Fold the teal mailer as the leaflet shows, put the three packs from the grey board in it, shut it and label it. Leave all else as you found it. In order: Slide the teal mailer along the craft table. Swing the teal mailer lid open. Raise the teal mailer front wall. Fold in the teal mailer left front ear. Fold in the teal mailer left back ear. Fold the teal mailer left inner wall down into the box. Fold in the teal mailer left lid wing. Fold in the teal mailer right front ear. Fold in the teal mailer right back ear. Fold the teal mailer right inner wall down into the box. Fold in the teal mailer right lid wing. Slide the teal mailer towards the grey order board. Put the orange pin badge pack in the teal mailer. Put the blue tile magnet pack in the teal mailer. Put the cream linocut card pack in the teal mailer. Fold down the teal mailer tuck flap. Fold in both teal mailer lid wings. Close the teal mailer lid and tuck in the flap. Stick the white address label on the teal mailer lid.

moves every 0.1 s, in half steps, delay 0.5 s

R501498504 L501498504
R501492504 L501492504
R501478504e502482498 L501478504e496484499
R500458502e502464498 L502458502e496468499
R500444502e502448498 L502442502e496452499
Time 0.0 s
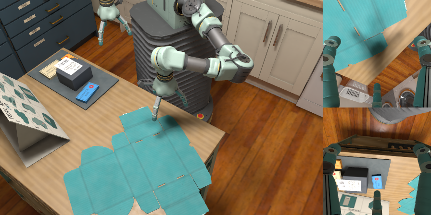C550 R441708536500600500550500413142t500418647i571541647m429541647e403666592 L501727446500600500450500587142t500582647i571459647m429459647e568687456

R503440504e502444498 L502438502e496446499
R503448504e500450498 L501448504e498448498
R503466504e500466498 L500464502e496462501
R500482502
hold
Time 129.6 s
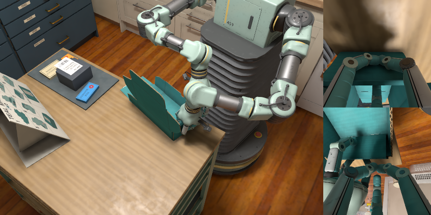C550 R534732441504594466600497504008t500493646i503505644m479512648e486681514 L522748431488599510469506405010t500509643i505502640m480487645e598698416

hold
R498498502500496500500m506497497
R493498507500488500500
R487500510500480500500
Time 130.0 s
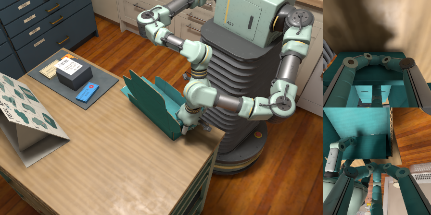C550 R534732441504594466600497504000t500493646i504505644m491505646e486681514 L522748431488599510469506405010t500509643i505502640m480487645e598698416

R485500512500474500500
R485504512500476500500
R491512509
R497520506
R499524504
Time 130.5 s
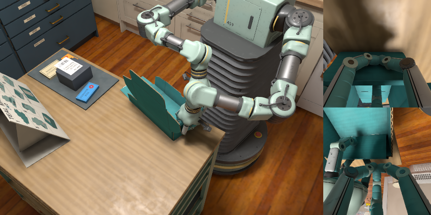C550 R534732442505594466600497507000t500493646i504504645m492504646e485681515 L522748431488599510469506405010t500509643i505502640m480487645e598698416

R500520502
Rt500507496 Lm532520476
Rt500510494i497494498
Rt500512491i496491496
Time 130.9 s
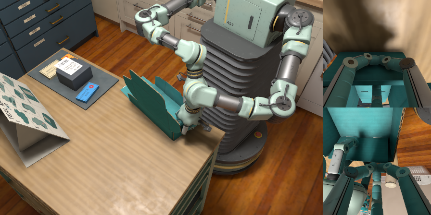C550 R532734443509594467598497519000t500493646i504504645m492504646e483682518 L522748431488599510469506405010t500509643i505502640m480487645e598697416

Rt500514490i496487495
Rt500512492i495484494
Rt500506497i496483494
R502514502t500504499i498491498
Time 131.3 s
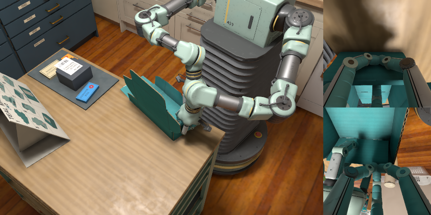C550 R532735443509594466598498520000t500494645i504505644m492504646e483683518 L522748431488599510469506405010t500509644i505502640m480487645e598698416

Rt500503499i499495499
Rt500504499i499497500
R500516502t500507498
Rt500510496
Rt500512495
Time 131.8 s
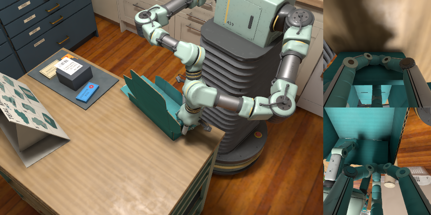C550 R532735443509594466598497520000t500494645i503504643m491504646e483683518 L522748431488599510469506405010t500509644i505502640m480487645e598698416

Rt500513493i500496499
Rt500506496
Rt500502498
R505516503
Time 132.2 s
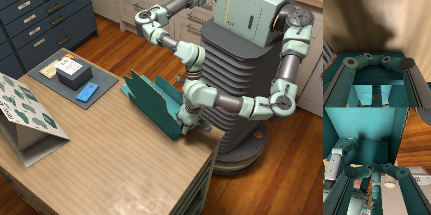C550 R532735443509593466598498520000t500495645i503506644m491504646e483683518 L522748431488599510469506405010t500509644i505502640m480487645e598698416

Rt500503498 Lt500486492i485505490m519512489
Rt500505497 L499502504500502498500t500499499i498501499m502501499
Rt500506496 Lt500501500i501499500m499499500
Rt500507496 L497504505497504496500t500502500i502499500m499499500
R502516502t500509496 Lt500503500i503498500m499499500
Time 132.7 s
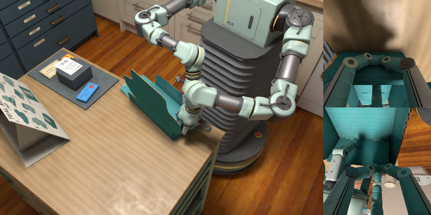C550 R531735443509593466598498520000t500496644i503506643m491505646e483683518 L522748431488599510469506405009t500509644i505502640m480487645e598698416

Rt500510497i499493500 L495504505497504496500t500511500i509493502m495497500
Rt500511497i499491500 L495502505497502496500t500517502i513489505m492496501
R505516503t500511497i499493500 L495502505497502496500t500519502i514488506m491495501
Rt500510496i500494499 L496500503497502496500t500515502i513488505m492496501
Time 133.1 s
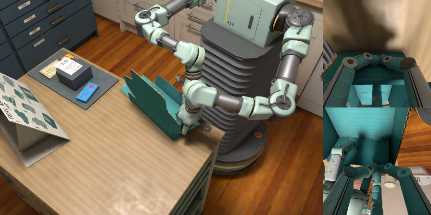C550 R532736443509594466598498519000t500495644i503506643m491504646e483683518 L522748431489599510469506405015t500511644i507501640m477486645e597697416

Rt500508495 L498500502497502496500t500504501m494498501
Rt500506494 Lt500497500i503496501
Rt500504493 Lt500495500
Rt500503493 Li499500500m500501500
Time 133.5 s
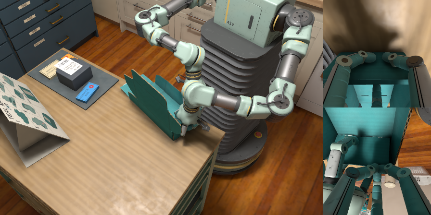C550 R531735443509593466598498520000t500497645i503507644m491506647e483683518 L521749432491599509467506406039t500527646i518493644m470482646e595697417

Rt500503496i500489499 L500498500m501501500
R502514502t500503499i501485500 Lm502501499
R500514502t500504501i499483499 Lm503502499
Rt500504500i499482498 Lm504502499
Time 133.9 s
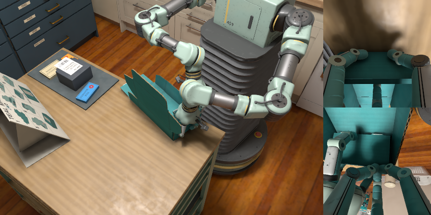C550 R532736443509593466598497520000t500496644i502507643m491505646e483684518 L521749432493599508467505406051t500529646i525485646m464480647e594696417

R498518500t500505499i499483498 Lm504502500
Rt500507498i501491499
R498518498t500506498i502493498 L500500500m503501500
Rt500505498i504492497 Lm503501500
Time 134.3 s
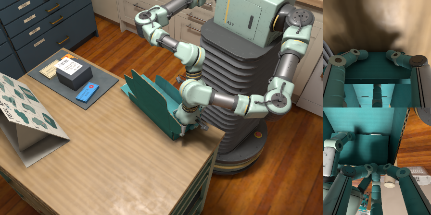C550 R532736443510594466598497520000t500493644i501504643m490503646e483684518 L521749432493599508467505406049t500528646i525485646m465480646e594696417

Rt500505497i503493498 Lt500499500i499501500m504502500
R500516502t500507496i501495499 Lt500495498i493504498m508504498
Rt500509495i500495500 L504500499
Rt500511495i500495500 Lt500494499i493504498m507504498
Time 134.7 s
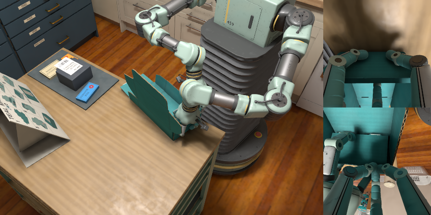C550 R532736443509593466598497520000t500494645i501504644m489503647e483684518 L521749432493599508467505406047t500528646i525485646m467482647e594696417

R501516504t500506498i501493501 Lt500495499i494503498m506504498
Rt500503499i502489501 Lt500494499i493504498m507505498
Rt500502499i502489501 L500498502t500494498i492504497m509505497
Ri503485500 Lt500494498
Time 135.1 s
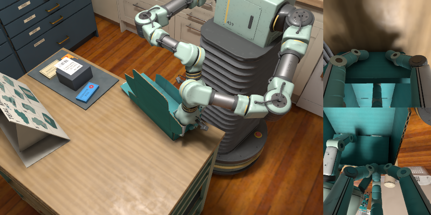C550 R532736443509593466598497520000t500495644i502506642m490504646e483684518 L521749431493599508467505406040t500526645i522488645m472483646e594696417

Rt500503498i504485501 Lt500497500i497500500m504502500
R498516502t500504498 Lt500500501i500499500m501500500
R494520503i505486501 Li501498501m500500501
R492522503i507487500 Lt500501500
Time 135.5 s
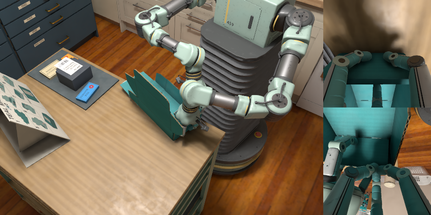C550 R532736443510593466598497520000t500494645i500505642m489503647e483684518 L521750431493599508467505406031t500522645i518491644m475486645e595696417

R490524503i508487500 Li501497501m499499500
R488524504i510488501 Lt500501500i502497501
R488524504i511489501 Lm499499500
R490524503i512489502
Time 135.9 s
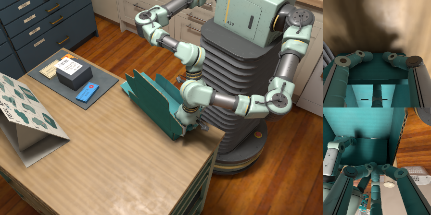C550 R532736443510593466598497520000t500492646i500503643m489502647e483684518 L521749431493599508467505406031t500522646i518492645m475486646e595696417

R492524503i512489504m513498494
Rt500508496i512489504m515497493
R494524503t500507497i511489504
Rt500506497i510488503
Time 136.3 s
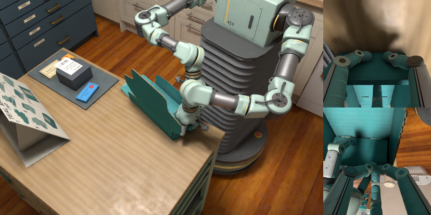C550 R531736444510593466598497520000t500492646i500503642m489503647e482684519 L521749432493599508467505406035t500523646i519489646m473485646e594696417

Rt500505498
Ri509488503
hold
Lt500501501
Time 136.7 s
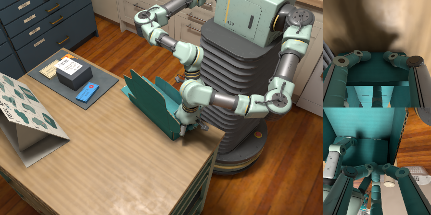C550 R531736444510593465598497520000t500493646i501503642m489503647e482685520 L521749432493599508467505406036t500523646i520489646m472484646e594696417

hold
Lt500504501i504498501m503501500
R494522501 Lt500505500i505497501m504502500
R500498500500500500500 Lm505502500
Lm505502500
R500500500 Lm505502500
Ri500499499
Ri499499498
Ri499498497 Lm503502499
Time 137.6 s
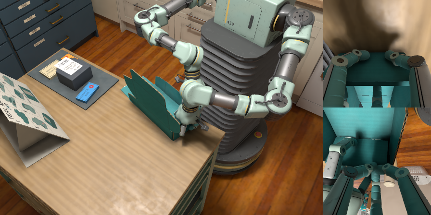C550 R531736444510593465598497520000t500492646i501503642m489503647e482685520 L521749431493599508467505406041t500528647i524486647m473485647e594696417

R499516504i499498499 L498500502
R499524504502502502500 L496504503
R497528505t500507496i498498500 Lm502502499
hold
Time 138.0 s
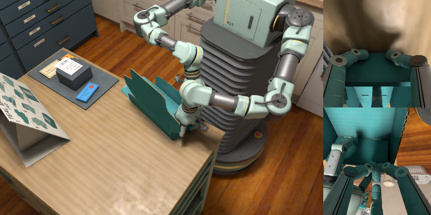C550 R531736444511593465598497521000t500492647i503503643m492503646e482684520 L521750431493599508467505406041t500528647i525486647m476485647e594696417

Rt500506497i498496500
Rt500505497i497494500 Lm500501499
Ri497492500
Ri497491500
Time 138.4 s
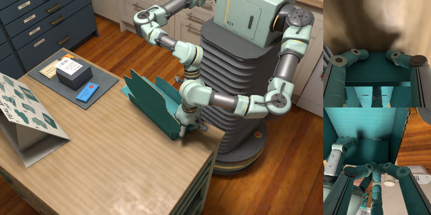C550 R531736444510593464598497520000t500492646i503503643m491504645e482685520 L520750432493599508467505406040t500528647i525486647m477486647e594696417

Ri497490499 L500502500500498498500t500495500i495503500m499500500
R496524503t500506497i499489499 L500504498497498496500t500488500i489506500
R496520501 L501506496495498495500t500488500m499499501
R496518501 L502502498t500500499i499500499m502501500
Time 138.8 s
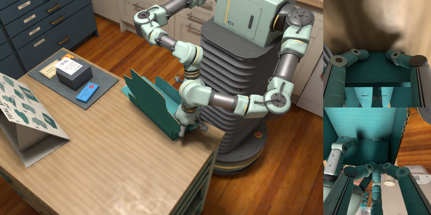C550 R531736444511593464598497520000t500492646i502503643m491504645e482685520 L520750432493599508466505406040t500528647i525486647m477487646e594697418

R496516501 L500500500t500492494i487507491m519511491
R498514500 L500496500t500482488i475513481m533520479
L500494500i475514482m528516483
R498514500 L500490500i482508489m519511489
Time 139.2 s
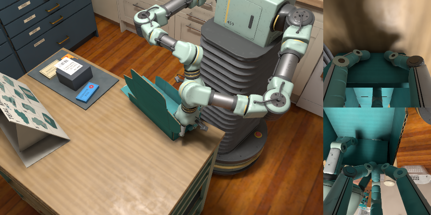C550 R531736444511593464598497521000t500490647i501501643m490503646e482685520 L521751431494600507467504406031t500521647i518490647m475486646e593696418

Ri502501499 Lt500486492i485501493m523514485
R498512500i504502499 L502488502t500483490i484500492m526517481
Ri507502500 L502488502t500483489i483500490m528518478
Ri502500499 Lt500480488i479502488m531520475
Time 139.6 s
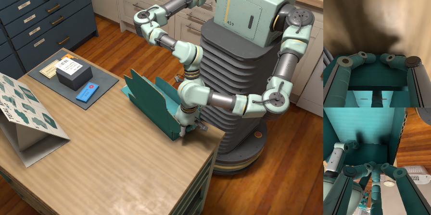C550 R531736444511593465598497520000t500490647i501501644m490503646e482685520 L521751431496600506468504405011t500514642i508500639m484491643e593696418

Ri499498500 Lm531521475
Rt500508496i497497500
Rt500512493 L500498502i479502488m531522474
Rt500513493 Li479501488
